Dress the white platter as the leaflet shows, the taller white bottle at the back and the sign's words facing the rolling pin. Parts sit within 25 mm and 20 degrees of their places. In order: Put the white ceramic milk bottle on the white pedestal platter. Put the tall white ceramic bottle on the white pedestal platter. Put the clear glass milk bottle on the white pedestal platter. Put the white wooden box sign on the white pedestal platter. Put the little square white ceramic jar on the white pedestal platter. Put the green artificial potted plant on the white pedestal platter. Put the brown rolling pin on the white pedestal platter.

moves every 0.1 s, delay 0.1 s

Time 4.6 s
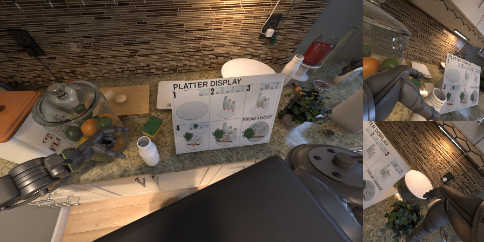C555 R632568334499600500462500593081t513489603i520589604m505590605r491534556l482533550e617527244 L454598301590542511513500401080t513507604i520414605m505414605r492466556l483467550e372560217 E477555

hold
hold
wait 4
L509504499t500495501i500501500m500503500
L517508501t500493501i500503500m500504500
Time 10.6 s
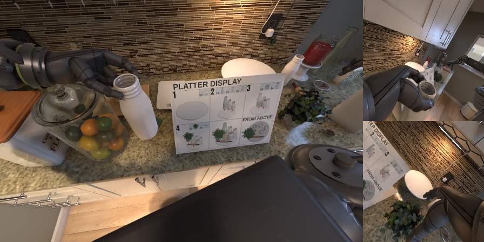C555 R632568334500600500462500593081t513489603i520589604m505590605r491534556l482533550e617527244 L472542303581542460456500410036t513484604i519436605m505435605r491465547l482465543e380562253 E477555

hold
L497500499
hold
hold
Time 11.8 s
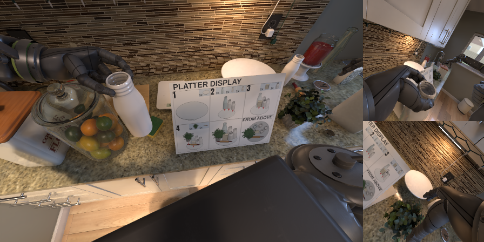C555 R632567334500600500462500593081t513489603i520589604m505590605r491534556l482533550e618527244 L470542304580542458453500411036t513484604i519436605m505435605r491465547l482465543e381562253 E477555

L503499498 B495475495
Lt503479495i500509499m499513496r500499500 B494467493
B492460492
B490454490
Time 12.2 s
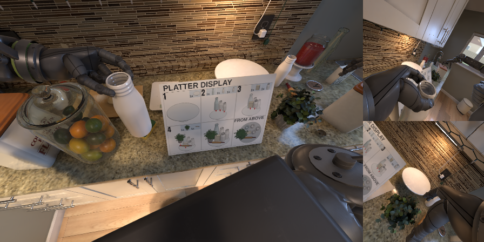C555 R632567334500600500462500593081t513489603i520589604m505590605r491534556l482533550e621527245 L470542304580543458453500411036t513484604i520436605m505435605r491464547l482465543e383562254 E477555

B489449489
B488445488
B487442488
B487440487
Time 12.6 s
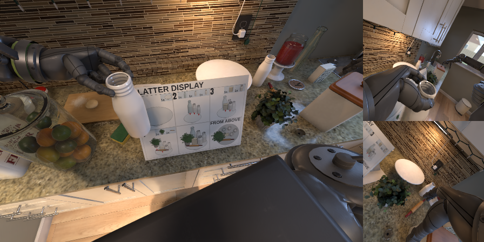C555 R632567334500600500462500593081t513489603i520589604m505590605r491534556l482533550e621527244 L470542304580543458453500411036t514484604i520436605m504435605r491464547l482465543e384562254 E477555

B487440487
B487440487
B488442488
B489446489
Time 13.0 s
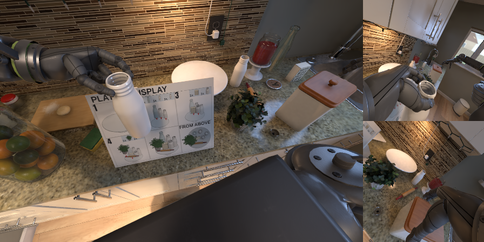C555 R632568334499600500462500593081t513489603i520589604m505590605r491534556l482533550e620527244 L470542304580543458453500411036t514484604i520436606m504435605r491464547l482465543e383562254 E477555

B489451490
B490457491
Lt501479495 B492463492
B494470493
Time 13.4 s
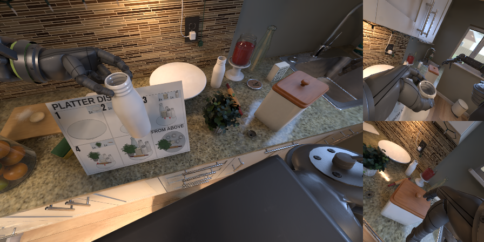C555 R631568334499600500462500593081t513489603i520589604m505590605r491534556l482533550e618527244 L469542304580543458454500411036t514484604i520436606m504435605r491464547l482465543e381562253 E477555

B496478495
B497487497
B499494499
B499495499
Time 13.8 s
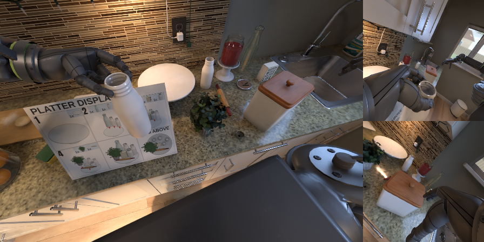C555 R631568334499600500462500593081t513489603i520589604m505590605r491534556l482533550e616527244 L469542304580543458453500411036t513484604i520436606m504435605r491464547l482465543e379562252 E477555

B499488498
B499479496
B498471494
B497464493
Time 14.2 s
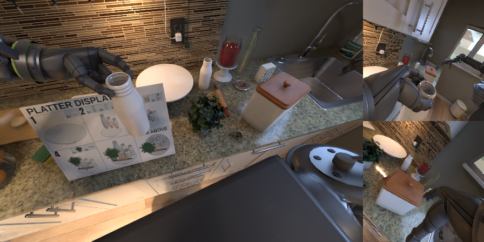C555 R632567334500600500462500593081t513489603i520589604m505590605r491534556l482533550e621527245 L470543304580542458453500412036t513484604i520436606m504435605r491464547l482465543e384562255 E477555

B497457492
B496451491
B496447490
B496444489
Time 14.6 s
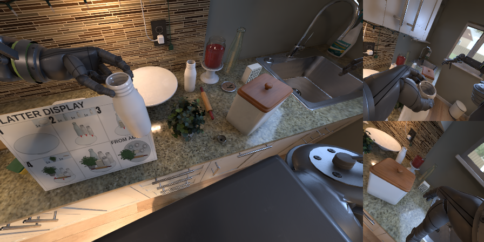C555 R632567334500600500462500593081t513489603i520589604m505590605r491534556l482533550e621527245 L470542304580543458453500411036t513484604i520436606m504435605r491464547l482465543e383562254 E477555

B495441488
B495439488
B495439488
B495441488
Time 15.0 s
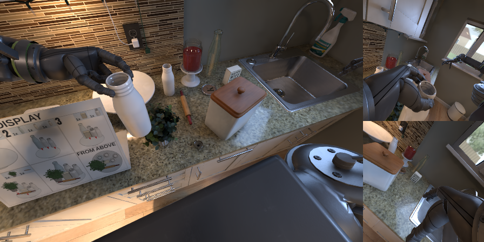C555 R632568334499600500462500593081t513489603i520589604m505590605r491534556l482533550e617527244 L470542304580543458453500411036t513484604i520436606m504435605r491464547l482465543e380562253 E477555

B495444489
B496447490
B497451491
B497457492
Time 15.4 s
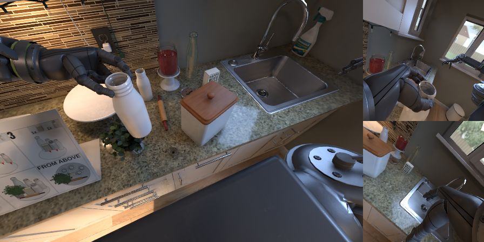C555 R631568334499600500462500593081t513489603i520589604m505590605r491534556l482533550e619527245 L469542304580543458453500411036t513484604i520436606m504435605r491464547l482465543e382562254 E477555

B497464493
B498471494
B499479495
B499487497
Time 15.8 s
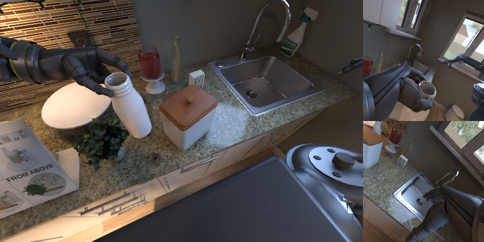C555 R631568334499600500462500593081t513489603i520589604m505590605r491534556l482533550e617527244 L469542304580543458453500411036t513484604i520436606m504435605r491464547l482465543e379562252 E477555

hold
hold
L497499499 B500500500
L493498507500498500500
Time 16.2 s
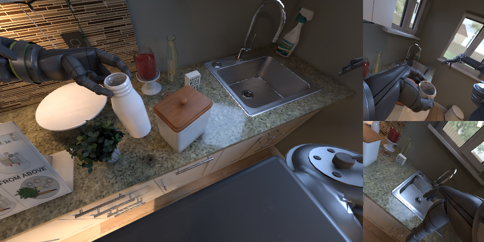C555 R631567334500600500462500593081t513489603i520589604m505590605r491534556l482533550e617527244 L469542304580543458453500411036t513484604i520436606m504435605r491464547l482465543e380562253 E477555

L488497517500495500500
L480499526500489500500
L472503532500483500500
L468506532500479500500
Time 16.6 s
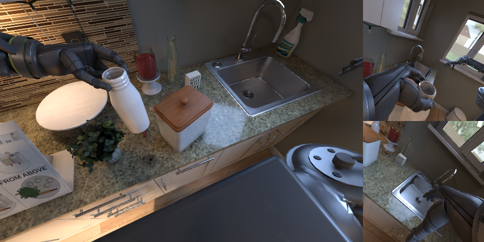C555 R632568334499600500462500593081t513489603i520589604m505590605r491534556l482533550e617527244 L465542310583543464460500408036t513484604i520436606m504435605r491464547l482465543e379562252 E477555

L468508530500477500500
L471508528500476500500
L475507527500476501500
L477507525500475501500
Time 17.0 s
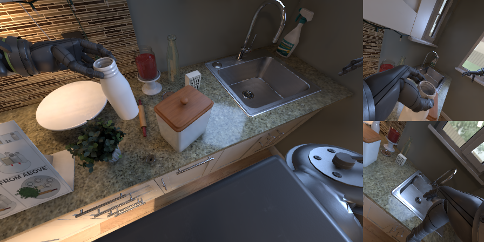C555 R632568334500600500462500593081t513489603i520589604m505590605r491534556l482533550e618527244 L455545323590543489488499401036t513484604i520436606m504435605r491464547l482465543e377561247 E477555

L477507523500475501500
L477507521500475500500e494487487
L477507520501476500500
L478507519501476500500
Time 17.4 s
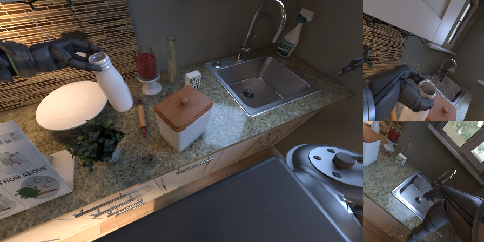C555 R632568334499600500462500593081t513489603i520589604m505590605r491534556l482533550e617527244 L448548331590543511512498401036t513484604i520436606m504435605r491464547l482465543e375558243 E477555

L478507519501476500500i498509498m501513496
L479507519500475501500
L479508519500475501500
L479509518500475500500
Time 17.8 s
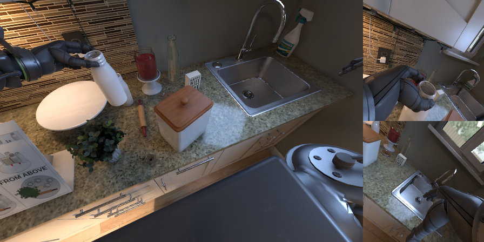C555 R632568334500600500462500593081t513489603i520589604m505590605r491534556l482533550e617527244 L441551339583544534539499408036t513484604i519436605m505435605r491464547l482465543e375557242 E477555

L478510517501475500500
L477510516501475500500
L476512515501475500500
L474514512500475500500
